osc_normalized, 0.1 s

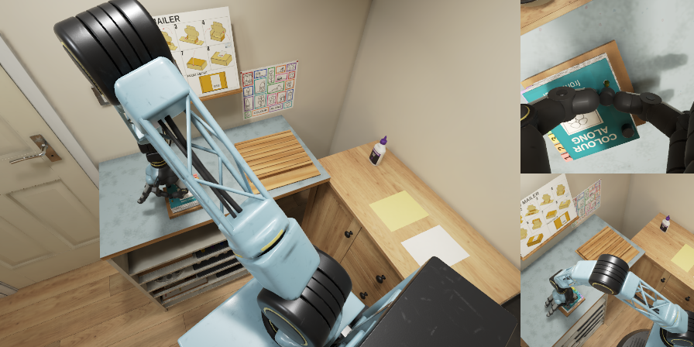R 677 56 92, -4 8 -100, 67 74 3, 13, tips 0 -20 158, 30 107 171, 0 16 159, -30 103 172. Camera 0 153 906, 51 -41 -76, -63 -78 0

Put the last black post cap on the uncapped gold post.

[-0.003, 0.003, -0.026, -0.023, 0.012, -0.001, 1.00, 0.000, 0.000, 0.000, 0.000, 0.000, 0.000, 0.000, 0.000, 0.000, 0.000, 0.000, 0.000]
